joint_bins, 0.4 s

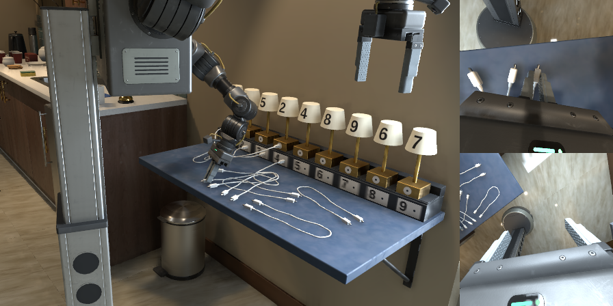R joints -22 133 22 119 -62 30 143, 418 -434 492, 0 0 -100, 0 -100 0, 110. L joints 56 32 -103 81 -72 -3 -40, 324 281 19, -45 0 -89, -1 100 0, 12. Torso joints 923. Base. Camera -110 -1039 604, 34 88 -33, 94 -35 3

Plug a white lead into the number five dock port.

128 128 128 128 128 129 128 255 157 143 117 160 134 151 175 0 127 128 128 128
